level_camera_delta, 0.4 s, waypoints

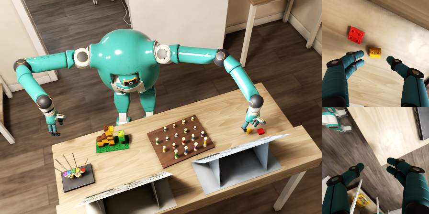R -660 1449 989, 0 100 -1, -14 -1 -99, 52, tips 0 -35 145, 12 34 146, -12 34 146. L 413 1550 1021, 1 100 0, -81 1 -59, 52, tips 0 35 145, 12 -34 147, -12 -34 146. Base. Camera 2362, -5 79 61, 100 6 0

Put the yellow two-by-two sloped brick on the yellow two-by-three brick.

R500500500500500500501t500499500i500500500m500500500 L499534501500500500477t500482496i500514498m500514498
